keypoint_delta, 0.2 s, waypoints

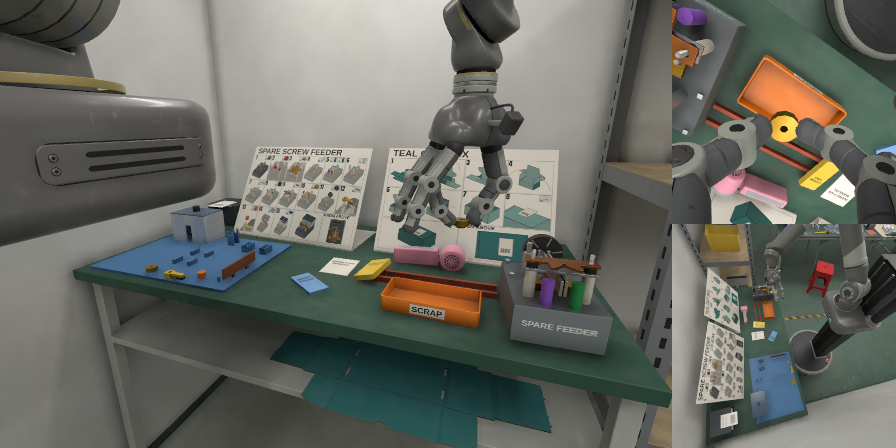R 198 137 535, -1 100 0, -99 -1 -14, 19, tips 0 -22 176, 30 95 176, 0 20 177, -30 95 176. Base. Camera 1130, 0 27 96, 100 1 0

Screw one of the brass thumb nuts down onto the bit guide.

R549500483489500499518501502t500510497i500501499m500487495r500500500 B500500500
